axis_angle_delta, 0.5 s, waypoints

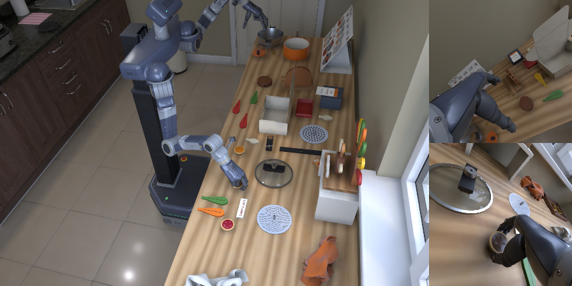R 476 -434 16, 0 0 -100, 90 -43 0, 46, tips 15 15 124, 24 76 126, 6 77 125, -10 42 57, -22 41 52. L 413 374 381, 0 0 -100, -100 0 0, 96, tips 15 12 123, 24 -105 124, 6 -106 125, -10 -40 66, -22 -39 60. Base. Camera 732 -1437 1279, -24 68 -69, 96 25 -8

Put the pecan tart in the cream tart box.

right position: 1.4 7.0 4.9; rotation: 0.59 -0.75 0.30 0.2; gripper: 3.2; thumb: 0.1 0.6 0.0; index: 0.0 -0.5 -0.1; middle: 0.0 -0.1 0.0; ring: 0.0 0.0 0.0; little: 0.1 -0.1 0.0
left position: 0.0 0.0 0.0; thumb: 0.0 0.0 0.0; index: -0.1 0.0 0.0; middle: 0.0 0.0 0.0; ring: 0.0 0.0 0.0; little: 0.1 0.0 0.1
base: -0.1 0.0 0.0
